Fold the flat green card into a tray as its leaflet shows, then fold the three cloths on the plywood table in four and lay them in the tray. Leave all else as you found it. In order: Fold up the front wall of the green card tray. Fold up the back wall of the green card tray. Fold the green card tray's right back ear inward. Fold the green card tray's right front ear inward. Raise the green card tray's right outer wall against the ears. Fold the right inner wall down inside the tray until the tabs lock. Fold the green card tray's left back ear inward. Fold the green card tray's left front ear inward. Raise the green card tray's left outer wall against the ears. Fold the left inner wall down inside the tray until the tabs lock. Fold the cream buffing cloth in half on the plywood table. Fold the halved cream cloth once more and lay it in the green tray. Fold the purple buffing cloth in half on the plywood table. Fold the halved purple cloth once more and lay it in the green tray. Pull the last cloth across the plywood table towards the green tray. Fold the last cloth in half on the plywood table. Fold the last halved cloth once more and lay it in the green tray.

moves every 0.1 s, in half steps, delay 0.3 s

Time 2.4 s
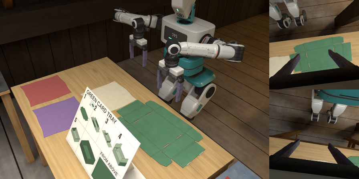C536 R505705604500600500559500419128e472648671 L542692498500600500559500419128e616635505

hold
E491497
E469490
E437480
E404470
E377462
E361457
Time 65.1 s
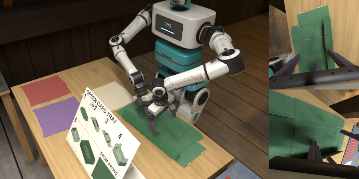C536 R524730479533585460555448435000e474658574 L537717468517597515425523437128e592618451

L514538508
L516540506
L516538506
hold
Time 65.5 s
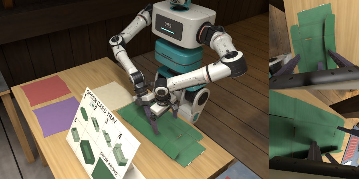C536 R524730479533585460555448435000e474658574 L538720469515598512425519436127e595621450

hold
hold
hold
hold
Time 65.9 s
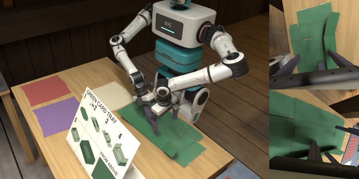C536 R524730479533585460555448435000e474658574 L539721469513598511425517436127e596621450

hold
hold
hold
hold
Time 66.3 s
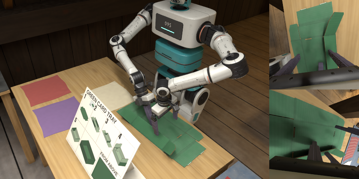C536 R524730479533585460555448435000e474658574 L539721470514598512425518436127e595622450

hold
hold
hold
hold
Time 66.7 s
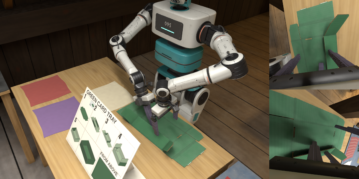C536 R524730479533585460555448435000e474658574 L539722470515598513425519437127e595622450

hold
hold
hold
hold
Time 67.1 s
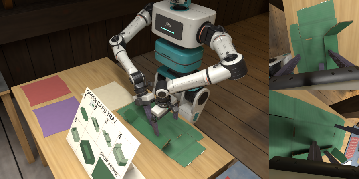C536 R524730479533585460555448435000e474658574 L539723470516598513425521437127e595622450

L503506498
L500496496
L494484490
L485474484
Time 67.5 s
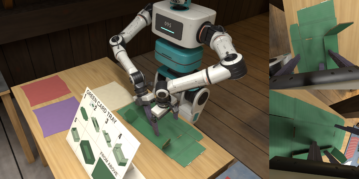C536 R524730479533585460555448435000e474658574 L540722470516598514425521437128e594622450

L478470476
L470472472
L466480469
L466484469
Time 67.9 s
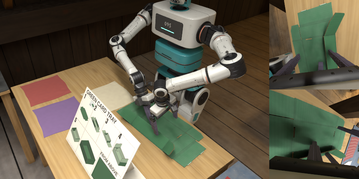C536 R524730479533585460555448435000e474658574 L537717468518597515426523437128e593620450

L472484475
L481482481
L492480491
L502480499
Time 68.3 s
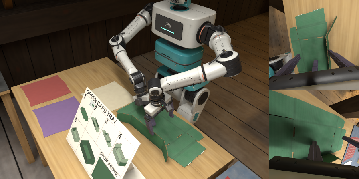C536 R524730479533585460555448435000e474658574 L531712462519597516426524438128e588619451

L503490501
L502500499
hold
L500504496
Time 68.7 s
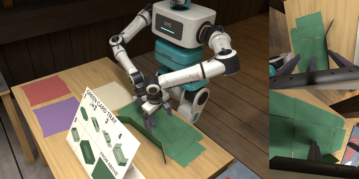C536 R524730479533585460555448435000e474658574 L530707461518597516426524438128e588618451

hold
R496540500505500504500 L508504497498500501500
R496542500508500505500 L521504499498500504500
R500542500 L533504500496500505500
R503542501 L542504502495500508500
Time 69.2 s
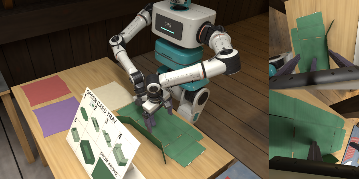C536 R524730479533585460555448435000e474658574 L530707462518597515426524437128e589617451

R510542501 L545504504495500508500
R518542498 L547506503495500508500e563496503
R528542499 L544510505493500507500
R538542497 L541514509494500506500
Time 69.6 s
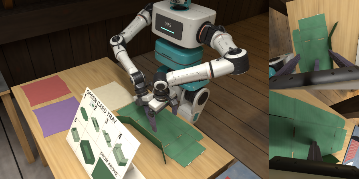C536 R524730479532587462556450434000e475657573 L538707463513598511425517437128e602617450

R549542495 L542520514495500508500
R559542496 L537526517495500508500
R545542500 L534528521497500507500e543528508
R549542499 L532530520496500505500
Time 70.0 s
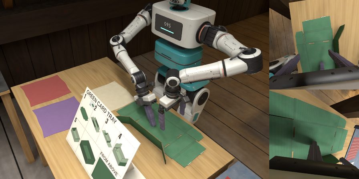C536 R525730479530587462556451433000e476657571 L547709465508600506424510436128e614618452

R542542502 L532530520496500505500
R546542502 L530530521497500507500
L532530520495500508500e539524513
L532532520495500508500e536522513
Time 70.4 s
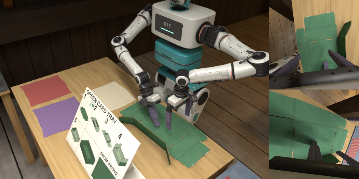C536 R529730478529588461557452433000e478657570 L555714471502600501423503436128e623623453

Re519522497 L530532521495500508500e535522514
L527532521494500506500e531520516
L521526515494500506500
L515520509496500505500
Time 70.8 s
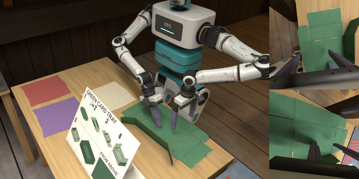C536 R531730478530587461557451434000e478657569 L561721476497600497424496436128e632628457

L508512502
L503506498501500502500
hold
hold
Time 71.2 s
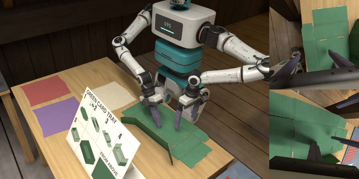C536 R531730478530587461557451434000e478657569 L565725480493600493424490436128e635630458

hold
hold
L502502496
hold
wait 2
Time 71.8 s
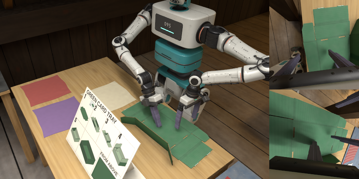C536 R531730478530587461557451434000e478657569 L566725480492599493424490436128e636630459

R527540505
R527536505
R525532503
R525530503
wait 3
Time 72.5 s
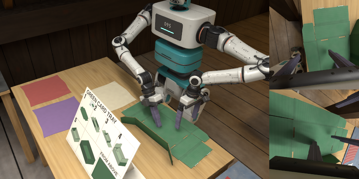C536 R532730478530587461556451434000e479657569 L566725480492599493424490436128e636630459

R515526505
R515520505
R515516505
R515514505
R513514506
